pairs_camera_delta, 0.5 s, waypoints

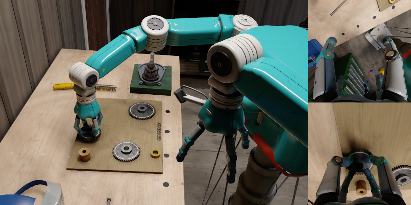R -221 91 1047, -5 80 60, 67 47 -58, 29, tips 0 -21 122, 21 0 122, 0 21 122, -21 0 122. L 123 98 628, -4 80 59, -28 -58 76, 126, tips 0 73 123, 73 0 123, 0 -73 123, -73 0 123. Camera 1628, 5 -80 -59

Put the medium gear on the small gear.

R: position x=+45 y=-97 z=+31 rotation rx=-0.2 ry=-0.1 rz=-0.2 grip=-15 thumb thumb_x=+0 thumb_y=+21 thumb_z=-12 index index_x=-31 index_y=+0 index_z=-20 middle middle_x=+0 middle_y=-31 middle_z=-20 ring ring_x=+30 ring_y=+0 ring_z=-19 | L: position x=+1 y=-1 z=+0 rotation rx=+0.0 ry=-0.1 rz=+0.0
